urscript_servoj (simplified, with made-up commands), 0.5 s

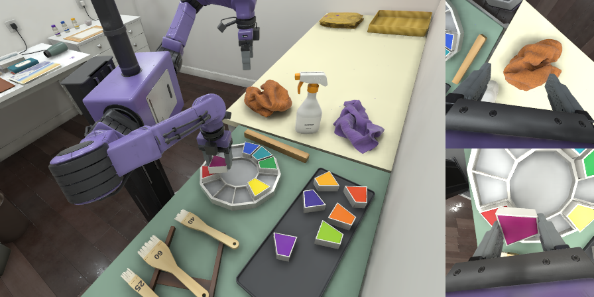R joints 137 54 53 136 84 89 -39, 350 -171 959, 1 -1 -100, 99 -11 1, 58. L joints 158 48 48 111 96 111 -169, 412 218 1124, 0 0 -100, 0 100 0, 94. Torso joints 707. Base. Camera 525 -686 1534, -21 70 -69, 98 17 -12
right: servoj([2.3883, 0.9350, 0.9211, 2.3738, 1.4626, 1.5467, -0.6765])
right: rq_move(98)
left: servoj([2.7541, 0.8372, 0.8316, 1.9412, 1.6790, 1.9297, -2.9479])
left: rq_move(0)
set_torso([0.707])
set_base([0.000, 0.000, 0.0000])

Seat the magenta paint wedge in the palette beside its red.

right: servoj([2.2860, 0.7584, 1.0523, 2.4341, 1.5046, 1.4368, -0.2172])
right: rq_move(114)
set_base([0.000, 0.000, 0.0002])
